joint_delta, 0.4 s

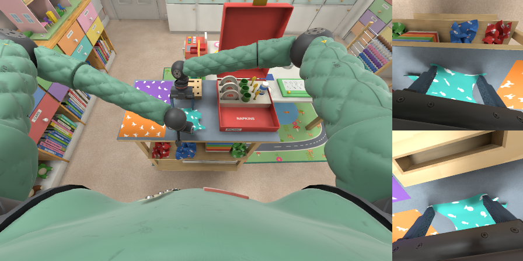R joints 80 18 -109 93 98 -74 -107, 658 76 775, -31 0 -95, -1 -100 0, 101. L joints 84 35 -124 132 -141 69 -80, 511 66 775, 31 -7 -95, 22 97 0, 83. Torso joints 711. Base. Head 0 60. Camera 127 1 1453, 49 0 -87, 0 -100 0

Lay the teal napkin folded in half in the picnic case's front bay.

R497498498495495503498502 L485500505502498517534504 T499 B500500500
